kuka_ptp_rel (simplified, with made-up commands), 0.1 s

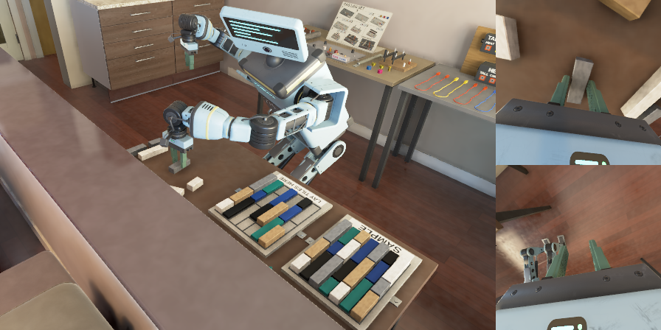R joints 160 86 -93 120 -71 115 -142, 364 -437 166, 0 1 -100, 0 -100 -1, 41. L joints 127 23 -88 69 91 -93 72, 638 153 27, 0 0 -100, 43 -90 0, 34. Torso joints 269. Base. Camera 996 1269 842, -42 -70 -58, -88 47 6

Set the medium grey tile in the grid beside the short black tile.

L: GRIP(19.6)
